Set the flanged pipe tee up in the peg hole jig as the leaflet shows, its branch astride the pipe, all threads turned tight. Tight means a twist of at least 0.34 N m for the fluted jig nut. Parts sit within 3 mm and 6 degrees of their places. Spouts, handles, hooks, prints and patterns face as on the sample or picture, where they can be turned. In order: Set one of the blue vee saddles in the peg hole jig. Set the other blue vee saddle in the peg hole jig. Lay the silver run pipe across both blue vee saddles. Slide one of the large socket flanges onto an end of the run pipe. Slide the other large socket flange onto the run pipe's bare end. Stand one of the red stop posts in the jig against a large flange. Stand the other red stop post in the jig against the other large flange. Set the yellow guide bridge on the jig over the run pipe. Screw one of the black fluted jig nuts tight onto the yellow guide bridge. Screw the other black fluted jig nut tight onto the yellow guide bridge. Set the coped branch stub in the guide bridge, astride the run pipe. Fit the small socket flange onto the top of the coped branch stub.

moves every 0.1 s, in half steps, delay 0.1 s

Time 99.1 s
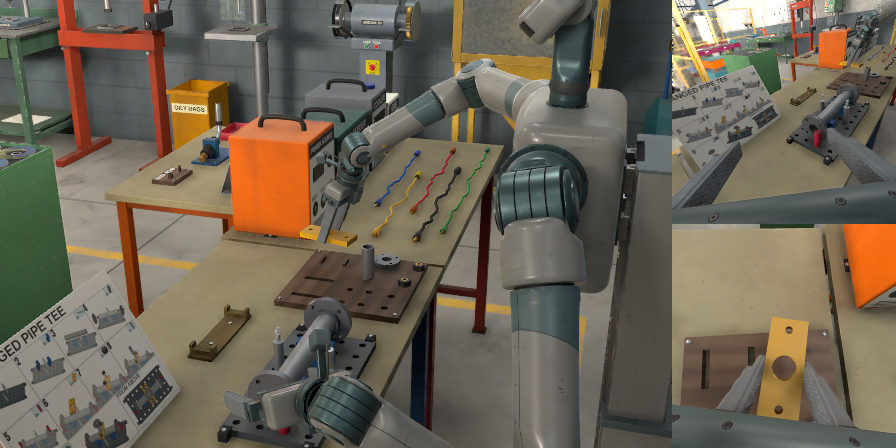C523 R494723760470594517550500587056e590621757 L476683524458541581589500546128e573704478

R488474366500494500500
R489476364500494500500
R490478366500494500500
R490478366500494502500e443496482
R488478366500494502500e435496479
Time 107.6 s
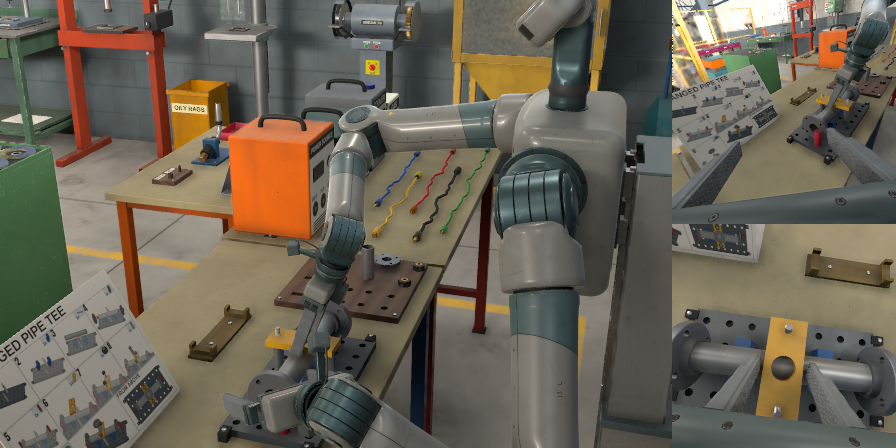C523 R483725628468594511532500595070e518634699 L475684524458541581589500546128e573705477

R503472503
R506444508500496500500
R514424520500490498500
R527424543503478497500e522430555
R540440567503466495500e540430575
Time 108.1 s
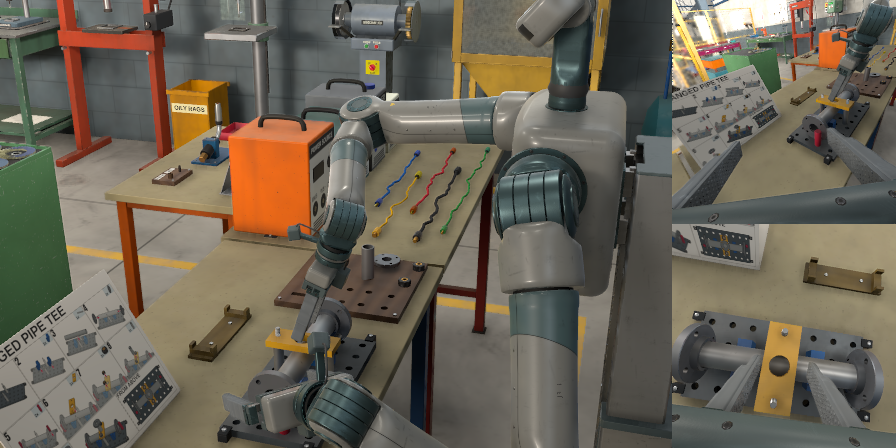C523 R484716630468594510529500596070e519629702 L475684524458541581589500546128e573705477

R548466583506458493500
R551486588506456491500
R551502588506456491500
R552510586506456491500
R552516586506456491500e576478579
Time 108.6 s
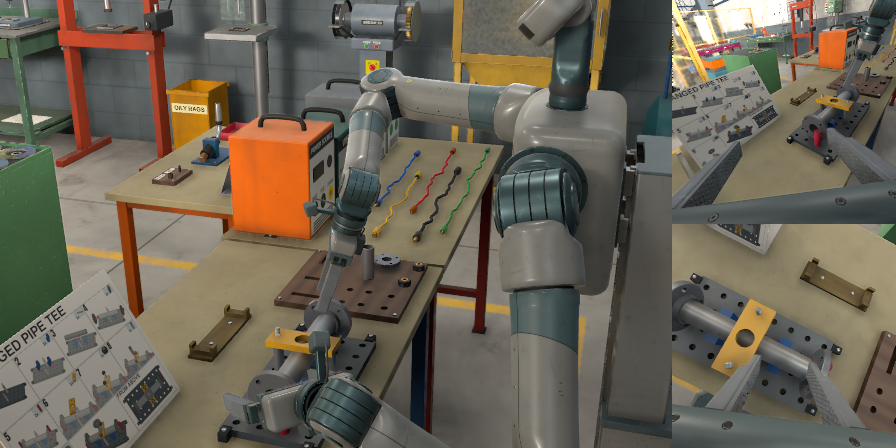C523 R495711649471596504493494600070e533617724 L475684524458541581589500546128e573705478

R551518588506456493500e577476574
R551518588506456493500
R553518589506456491500
R553518589506456491500
R553518589506456491482
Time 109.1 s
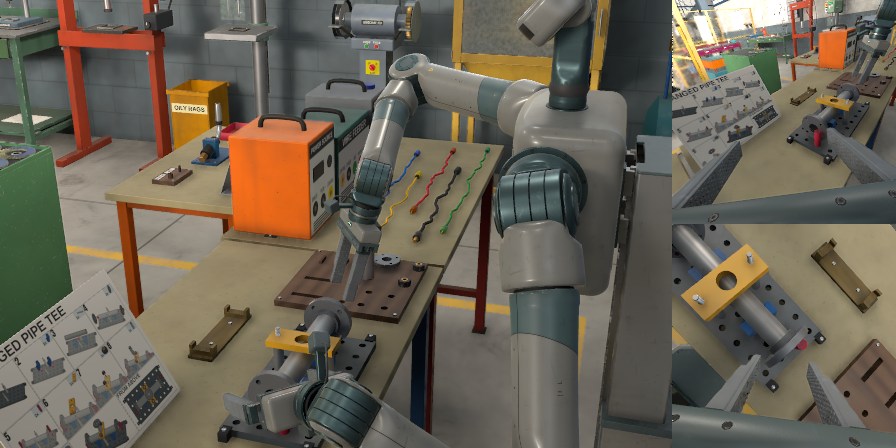C523 R506715669476597499460491591070e552613740 L475684524458541581589500546128e573705477

R551518588506456493500e595500557
R552520586506456491500e596510553
R552520586506456491500e601522550
R553520589506456491500e599520542
R553518589506456493500e600518536
